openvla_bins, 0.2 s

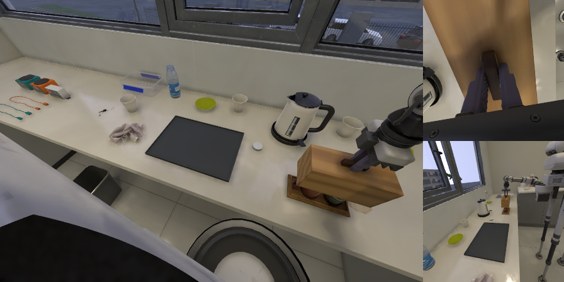R 408 66 429, 5 62 78, -35 74 -57, 16. Base. Camera 600, 0 -66 -75

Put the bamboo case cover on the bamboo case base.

125 144 142 131 131 125 0 128 128 128
